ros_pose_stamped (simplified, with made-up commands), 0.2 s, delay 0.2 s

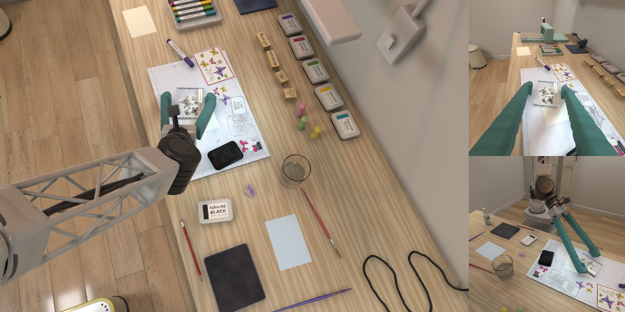R 804 678 42, 25 74 -63, 95 -32 0, 109. Camera 702 128 899, 19 35 -92, 94 -34 6
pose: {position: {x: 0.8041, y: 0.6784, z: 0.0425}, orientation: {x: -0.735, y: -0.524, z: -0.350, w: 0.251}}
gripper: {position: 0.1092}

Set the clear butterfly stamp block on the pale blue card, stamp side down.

pose: {position: {x: 0.8045, y: 0.6795, z: 0.0412}, orientation: {x: -0.735, y: -0.524, z: -0.350, w: 0.251}}
gripper: {position: 0.0762}
